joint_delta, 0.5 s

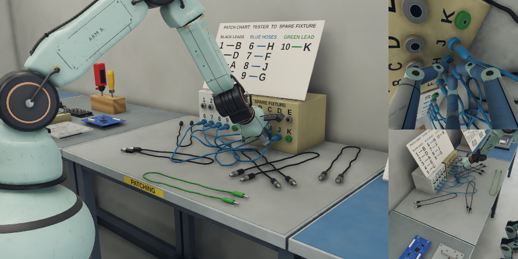R joints 18 40 105 -49 -34 -134, 644 -108 57, 80 17 -58, -60 19 -77, 14, tips 0 -17 148, 12 7 145, -13 6 145. Torso joints 272. Base. Camera -370 -846 415, 67 69 -26, 71 -70 -4

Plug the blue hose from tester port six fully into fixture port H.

R501494522525491476512t500498499i508506502m496504501 B500500500
